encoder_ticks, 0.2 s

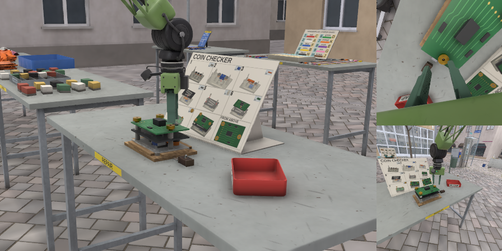R joints 0 38 99 0 43 38, 869 -1 957, 0 0 -100, 62 79 0, 38. Torso joints 603. Base. Camera 264 -1069 1245, 51 83 -24, 85 -52 0
2048,2476,3174,2047,2540,2481,38,603,0,0,2048

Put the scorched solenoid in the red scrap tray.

2066,2478,3176,2048,2537,2236,38,603,0,0,2048
